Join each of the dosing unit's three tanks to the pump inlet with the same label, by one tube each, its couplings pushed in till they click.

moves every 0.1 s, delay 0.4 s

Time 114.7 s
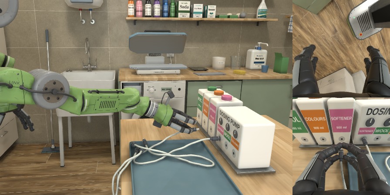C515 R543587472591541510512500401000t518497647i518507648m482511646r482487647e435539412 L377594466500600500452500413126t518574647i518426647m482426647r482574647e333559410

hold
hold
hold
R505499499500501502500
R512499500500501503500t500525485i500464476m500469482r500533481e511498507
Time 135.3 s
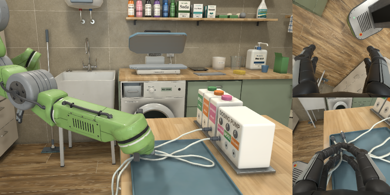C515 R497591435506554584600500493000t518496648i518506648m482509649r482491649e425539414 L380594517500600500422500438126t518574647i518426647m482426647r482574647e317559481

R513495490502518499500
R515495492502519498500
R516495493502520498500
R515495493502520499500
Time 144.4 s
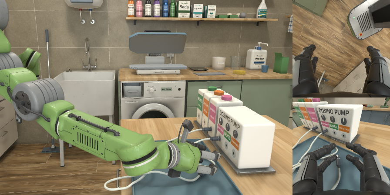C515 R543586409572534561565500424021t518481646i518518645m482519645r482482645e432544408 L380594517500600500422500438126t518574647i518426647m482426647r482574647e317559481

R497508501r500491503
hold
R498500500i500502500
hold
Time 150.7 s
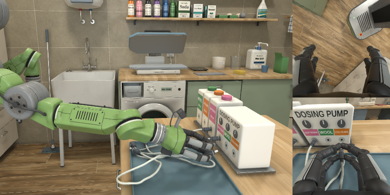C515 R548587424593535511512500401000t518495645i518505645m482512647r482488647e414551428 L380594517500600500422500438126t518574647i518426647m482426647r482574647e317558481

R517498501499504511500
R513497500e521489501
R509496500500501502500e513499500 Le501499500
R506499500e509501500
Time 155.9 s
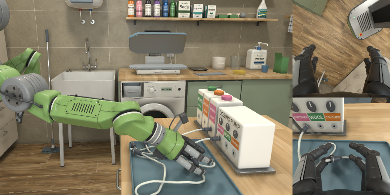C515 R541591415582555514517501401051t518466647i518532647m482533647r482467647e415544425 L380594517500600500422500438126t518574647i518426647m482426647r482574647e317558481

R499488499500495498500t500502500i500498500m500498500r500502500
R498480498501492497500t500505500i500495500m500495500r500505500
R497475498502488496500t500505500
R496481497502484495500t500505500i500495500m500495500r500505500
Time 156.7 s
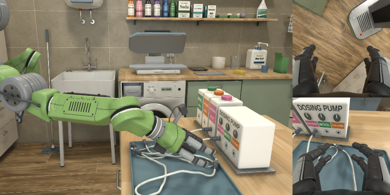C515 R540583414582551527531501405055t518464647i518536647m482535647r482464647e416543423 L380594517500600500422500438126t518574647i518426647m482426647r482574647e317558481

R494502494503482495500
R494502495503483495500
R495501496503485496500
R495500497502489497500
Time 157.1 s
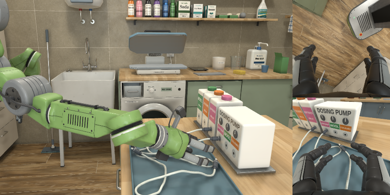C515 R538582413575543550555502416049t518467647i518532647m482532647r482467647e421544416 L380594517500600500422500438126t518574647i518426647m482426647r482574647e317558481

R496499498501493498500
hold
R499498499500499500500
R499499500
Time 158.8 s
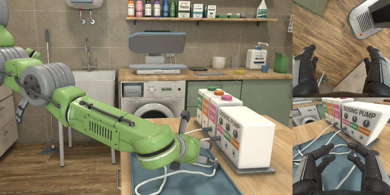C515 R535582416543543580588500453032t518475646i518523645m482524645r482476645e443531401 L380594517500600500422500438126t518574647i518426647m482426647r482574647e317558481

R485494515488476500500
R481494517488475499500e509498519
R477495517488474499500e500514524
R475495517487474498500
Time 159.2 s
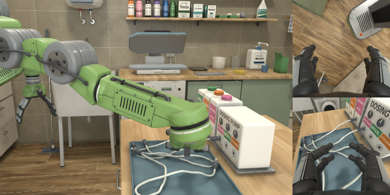C515 R531581423511558581599500487039t518472647i518528647m482528646r482472647e457518402 L380594517500600500422500438126t518574647i518426647m482426647r482574647e317558481

R472495517488474496500
R469495516489474495500
R466495515489473494500
R464494514490473493500
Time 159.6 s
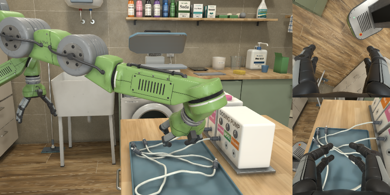C515 R524580430484572568597499524040t518472647i518528647m482528646r482472647e462517409 L380594517500600500422500438126t518574647i518426647m482426647r482574647e316558481

R462495514491474493500
R461496512492475493500
R464502510494478493500
R470509508496482494500
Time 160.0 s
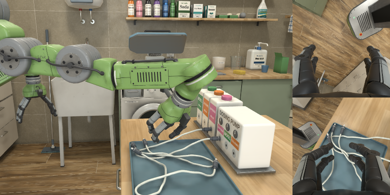C515 R512579435469584544581499559040t518472647i518528647m482528646r482472647e455523421 L380594517500600500422500438126t518574647i518426647m482426647r482574647e317558481

R480514504497488497500
R490515501e492509503
R496511500e498503501
R498505500
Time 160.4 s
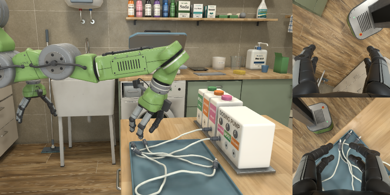C515 R497578440469593521555499584040t518472647i518528647m482528646r482472647e439523430 L380594517500600500422500438126t518574647i518426647m482426647r482574647e317558481

R498501500
hold
hold
hold
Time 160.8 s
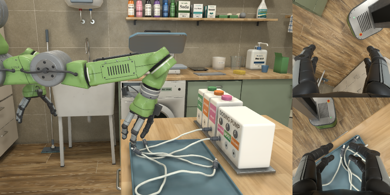C515 R492584441469594515545500589040t518472647i518528647m482528646r482472647e433528432 L380594517500600500422500438126t518574647i518426647m482426647r482574647e317558481

Rt500501500i500499500r500501500
R499501500500501500500t500505500i500495500m500496500r500505500
R500503500500503500500e500500500
R500507501500507500500t500505500i500495500m500496500r500505500e499501499
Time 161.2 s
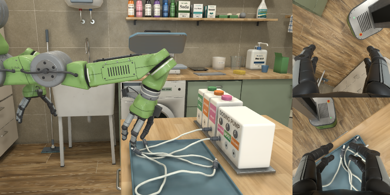C515 R491584441469594516545500589040t518472647i518528647m482528646r482472647e433528432 L380594517500600500422500438126t518574647i518426647m482426647r482574647e317558481

R500510502500511499500t500504500i500495500m500496500r500505500e497505498
R499512502500513499500m500496500
R500512502500513499500t500503499i500496499m500497499r500504499
R500513501500510500500t500506498i500491497m500492498r500509497
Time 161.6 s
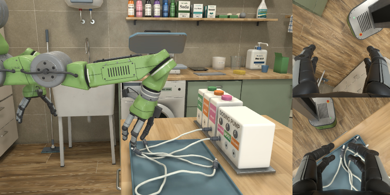C515 R492585441469594516547500588032t518476647i518524647m482525646r482475647e433528432 L380594517500600500422500438126t518574647i518426647m482426647r482574647e317558481

R500512500500506500500t500500501i500500501m500499500r500501500
R499510500t500498501i500502501r500498501
R498507500
R498504500i500502500m500501501
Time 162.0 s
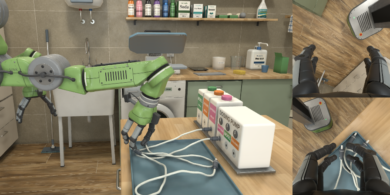C515 R492590442473594521562500578023t518481646i518520646m482521646r482480647e432531431 L380594517500600500422500438126t518574647i518426647m482426647r482574647e317558481

hold
hold
Rt500503500i500497500m500498500r500503500
Rt500505500i500495500m500495500r500505500
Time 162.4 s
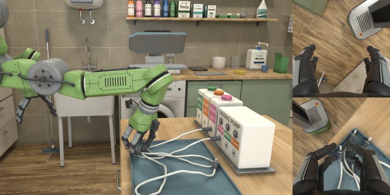C515 R492595442474594522566500575022t518481647i518519647m482519646r482482646e431534431 L380594517500600500422500438126t518574647i518426647m482426647r482574647e317558481

Rt500505500i500495500m500495500
Rt500505500i500495500m500495500r500505500
Rt500505500i500495500m500494500r500500499
Rt500505500i500495500m500493499r500500499
Rt500505500i500495500m500492499
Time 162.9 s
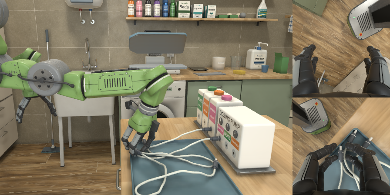C515 R492596442474594522566500575018t518483647i518517647m482518647r482483647e431534431 L380594517500600500422500438126t518574647i518426647m482426647r482574647e317558481

Rt500505500i500495500m500492499
Rt500505500i500495500m500493499r500499500
Rt500501500i500495500m500498499
Rt500503498i500496498m500494497r500504499
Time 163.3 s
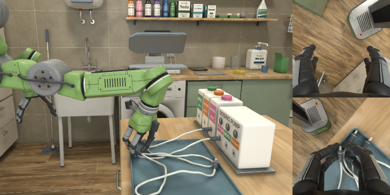C515 R492596442474594522566500575006t518490647i518511647m482515648r482484647e431534431 L380594517500600500422500438126t518574647i518426647m482426647r482574647e317558481

Rt500507496i500491495m500489495r500510497
Rt500511495i500487493m500484493r500515495
Rt500509496i500488494m500486494r500513495
Rt500507497i500491496m500491496r500508497
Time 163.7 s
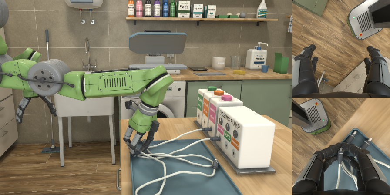C515 R492596443474594522566500575000t518494647i518506647m482510647r482483646e431534431 L380594517500600500422500438126t518574647i518426647m482426647r482574647e317558481

Rt500505498i500494498m500495498r500504499
Rt500505498
Ri500492497m500494498r500505499
Rt500507497i500490496m500492497r500507498
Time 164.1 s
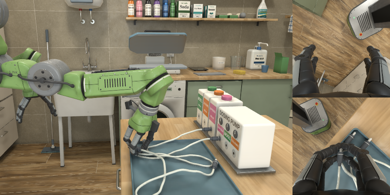C515 R492596442474594522566500575000t519495646i518505646m482505645r482487645e431534431 L380594517500600500422500438126t518574647i518426647m482426647r482574647e317558481

Rt500508497i500489495m500491496r500508497
Rt500509496i500487494m500489495r500510496
hold
Rt500502497i500494496m500496497r500505497
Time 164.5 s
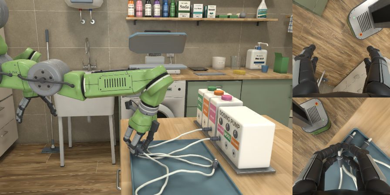C515 R492596442474594522566500575000t519495647i518506647m482506646r482487646e431534431 L380594517500600500422500438126t518574647i518426647m482426647r482574647e317558481

Rt500490500i500508499m500510500r500496500
Rt500483500i500518500m500519501r500489501
Rt500483501i500518501m500519501r500487501
Rm500512501r500491501
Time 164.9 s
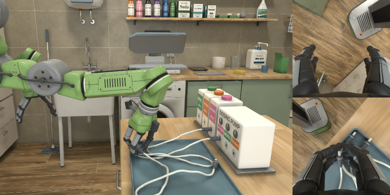C515 R492596442474594522566500575000t519495647i518506647m482505646r482487646e431534431 L380594517500600500422500438126t518574647i518426647m482426647r482574647e317558481

hold
Ri500502500m500501500
R498498499r500497501
R498495499r500496501
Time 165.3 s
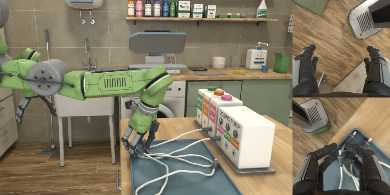C515 R492596442474594522566500575025t519479647i518520646m482520646r482479646e431534431 L380594517500600500422500438126t518574647i518426647m482426647r482574647e317558481

R499491499t500498500i500502500m500502500r500494501
R501485498
R504481495i500502500r500499500
R509481490
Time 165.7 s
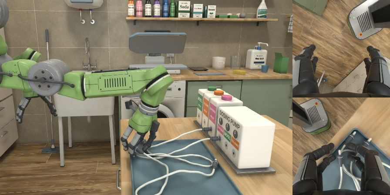C515 R493595443474594522566500575034t519475647i518525647m482525647r482477646e431534431 L380594517500600500422500438126t518574647i518426647m482426647r482574647e317558481

R512484488
R510489489
R506493492
hold
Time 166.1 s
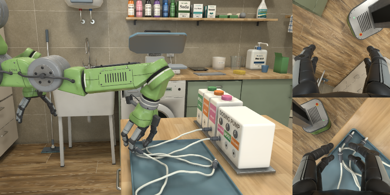C515 R493590441474594522566500575037t519473647i518526647m482526647r482472647e432531431 L380594517500600500422500438126t518574647i518426647m482426647r482574647e317558481

R500498499
hold
hold
hold
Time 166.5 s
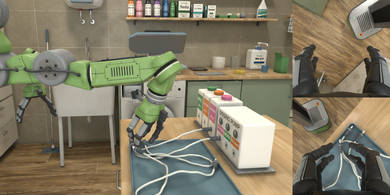C515 R498585437474594523566500575038t519473647i518527647m482527647r482472647e437526429 L380594517500600500422500438126t518574647i518426647m482426647r482574647e317558481

R495503502501499500500t500506500i500495500m500495500r500506500
R492507504502498501500
R489513507503498502500t500505500i500495500m500495500r500506500
R488516508503497503500t500502499i500497499m500497499r500504499
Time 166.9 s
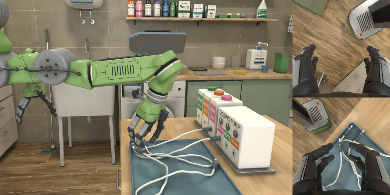C515 R498585437474594522566500575038t519473647i518527647m482527647r482472647e437526429 L380594517500600500422500438126t518574647i518426647m482426647r482574647e317558481

R491515505t500506498i500492498m500492498r500509497
R497510501t500501500i500498500m500499500r500501500
R499505499t500499501
R499500499i500502501
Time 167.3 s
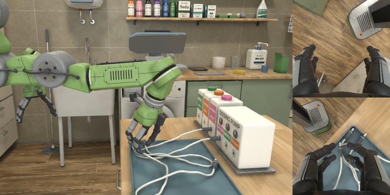C515 R495590440471593525564499577027t519479647i518522647m482522647r482479647e436528429 L380594517500600500422500438126t518574647i518426647m482426647r482574647e317558481

hold
Rt500503500i500498500m500498500r500503500
Rt500505500i500496500m500496500r500505500
Rt500505500i500496500m500496500r500505500
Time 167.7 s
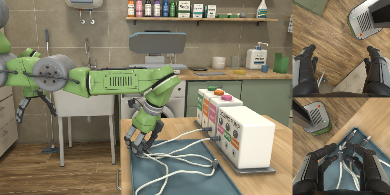C515 R494594440470592525563500578022t519481647i518519646m482519646r482481647e436531430 L380594517500600500422500438126t518574647i518426647m482426647r482574647e317558481

Rt500505500i500496500m500496500r500505500
Rt500505500i500496500m500496500r500506500
Rt500505500i500496500m500496500r500506500
Rt500505500i500496500m500501500r500501499
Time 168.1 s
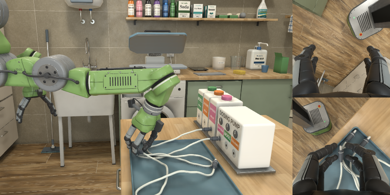C515 R494593440470592525563500578017t519484647i518517646m482517646r482484647e436531430 L380594517500600500422500438126t518574647i518426647m482426647r482574647e317558481

Rt500505500i500496500m500500499r500500499
Rt500505500i500496500m500500499
Ri500495500m500499500
Ri500495500m500500501
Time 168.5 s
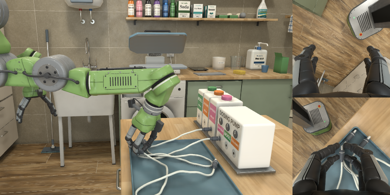C515 R494594440470592525563500578006t519490647i518512646m482515647r482487648e436531430 L380594517500600500422500438126t518574647i518426647m482426647r482574647e317558481

Rt500502499i500498499m500499499r500502499
Rt500505497i500494496m500493497r500507497
Rt500509495i500489494m500488495r500512495
Rt500510495i500487493m500485494r500515493
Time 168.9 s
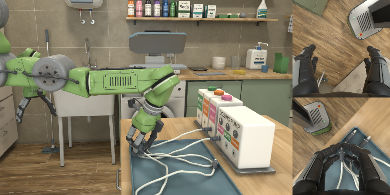C515 R494594440470592525563500578000t519495647i518509647m482516647r482487647e436531430 L380594517500600500422500438126t518574647i518426647m482426647r482574647e317558481

Ri500487494r500515494
hold
Rt500508496i500488495m500488495r500513495
R499493500500501500500t500507497i500490496m500490497r500511496
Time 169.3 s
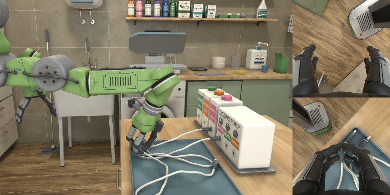C515 R494594440470592525563500578000t519497646i518506645m482515646r482488646e436531430 L380594517500600500422500438126t518574647i518426647m482426647r482574647e317558481

R499486501500503500500i500491496m500491497r500509496
R503480505500508500500t500506497i500492496m500492497
R507478512501513501500i500492497m500492497r500508497
R514484521502519501500t500504498i500494497m500493497r500507497
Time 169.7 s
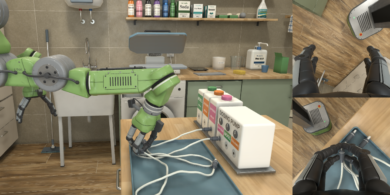C515 R494593440470592525563500578000t519496646i518507646m482515646r482489646e436531430 L380594517500600500422500438126t518574647i518426647m482426647r482574647e317558481

R520493529502523501500i500494498m500493498e507500505
R522498533502525501500r500507498e507504507
R523498535503526500500m500494498e505503508
R522499535503526500500i500495498r500506498e503505508 Le501499500
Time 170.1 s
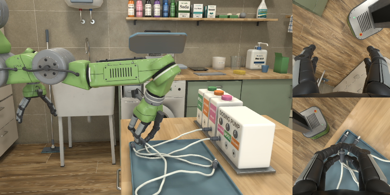C515 R497585445473592530574500567000t519497646i518507646m482515646r482489646e436526430 L380594517500600500422500438126t518574647i518426647m482426647r482574647e317558481

R522500534503526500500
R521501534503526499500t500504498
R521502533503526499500
R520504533503526499500
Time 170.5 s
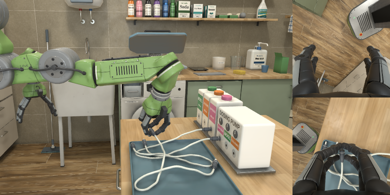C515 R507585459485590540593500536000t519497646i518507646m482515646r482488646e439526433 L380594517500600500422500438126t518574647i518426647m482426647r482574647e317558481

R520505533504526498500
R520506532504526498500
R519507531503526498500
R517507530503524498500
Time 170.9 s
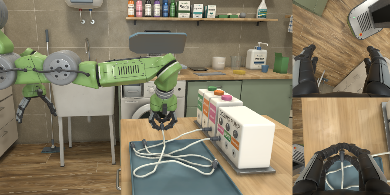C515 R517586474501589546600500498000t519497646i518508646m482515646r482488646e439528437 L380594517500600500422500438126t518574647i518426647m482426647r482574647e317558481

R514507527503522498500
R511509520502517498500
R507512513502511498500
R503513506502506498500
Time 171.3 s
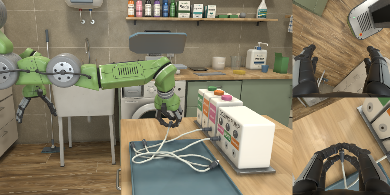C515 R526589488519586546592500462000t519496646i518508646m482515646r482488646e438531443 L380594517500600500422500438126t518574647i518426647m482426647r482574647e317558481

R500512501503502497500
R498508498506500495500
R497502497511500492500
R495499497515500488500
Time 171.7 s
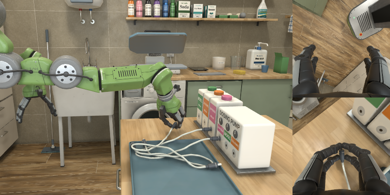C515 R531594496530585544582501443000t519496646i518508646m482515646r482488646e438533448 L380594517500600500422500438126t518574647i518426647m482426647r482574647e317558481

R495500495518500486500
R495500495520500485500
R496501495521500485500
R497502496518500487500
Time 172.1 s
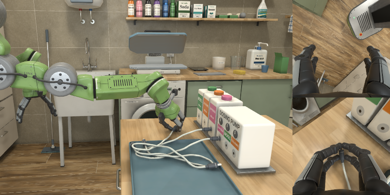C515 R531596496537576553582500442000t519496646i518508646m482515646r482489646e434538445 L380594517500600500422500438126t518574647i518426647m482426647r482574647e317558481

R497502496515500489500
R497500497510501492500
R498500498506501495500
hold
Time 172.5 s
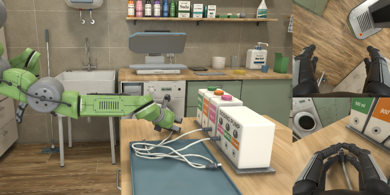C515 R530596495550549571582500442000t519496646i518508646m482515646r482489646e424549439 L380594517500600500422500438126t518574647i518426647m482426647r482574647e317558481

R499499499502499499500
hold
R499499500500500500500
R498499500
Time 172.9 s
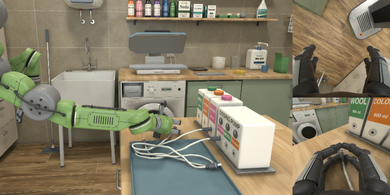C515 R530596494555535576581500441000t519496646i518508646m482515646r482489646e421555437 L380594517500600500422500438126t518574647i518426647m482426647r482574647e317558481

hold
R499498499t500506498i500491496m500491497r500509497
R499493499t500511494i500483491m500483493r500517492
R499485500t500518490i500474485m500474487r500526486
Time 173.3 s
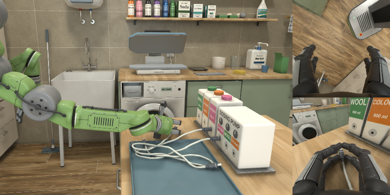C515 R530596494554534577581500442000t519496646i518508646m482515646r482489646e421555437 L380594517500600500422500438126t518574647i518426647m482426647r482574647e317558481

R501476500501504499500i500474485m500473487
R503471501502508498500t500517490i500474485
R506479501503512497500m500474487
R508491502504515496500
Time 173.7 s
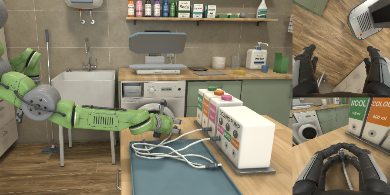C515 R530594494554534577581500442000t519497646i518508646m482515646r482489646e421555437 L380594517500600500422500438126t518574647i518426647m482426647r482574647e317558481

R509498502505517495500
R509500501504518494500
R508500500503519495500
R507500499502519496500
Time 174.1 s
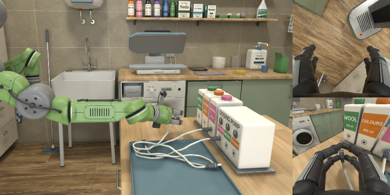C515 R532585495565530570573500432000t519498645i518508646m482515646r482490646e417554438 L380594517500600500422500438126t518574647i518426647m482426647r482574647e317558481

R506499499502519498500
R506499499501520499500
R504499499500519500500e516457518
R503498498499519501500e517462519 Le503504501
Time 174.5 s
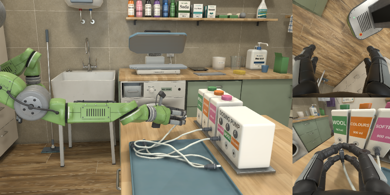C515 R537585495583522551553500415000t519498645i518508646m482515646r482490646e413556440 L380594517500600500422500438126t518574647i518426647m482426647r482574647e317558481

R502499497498519505500e514474519
R501502496498518508500e511486517
R500502497499517508500e510491516
R499503498500515508500
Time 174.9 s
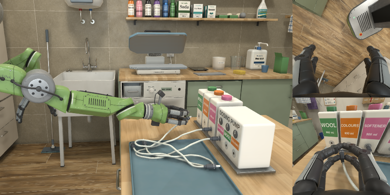C515 R540585494594520527528501404000t519498645i518508646m482515646r482490646e416544446 L380594517500600500422500438126t518574647i518426647m482426647r482574647e317558481

R498501499500511506500e508496512
R498499499500507503500
R498500499
Re501502501
